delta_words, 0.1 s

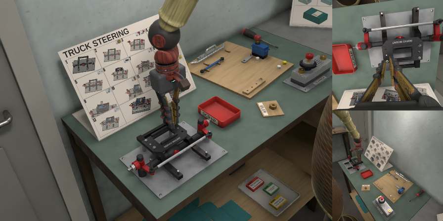R -30 664 818, 1 100 0, -82 0 -57, 12. Base. Camera 1621, -4 61 79, 100 7 0

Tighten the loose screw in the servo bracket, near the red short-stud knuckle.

R left 2 near 1 ccw 20 B500500500
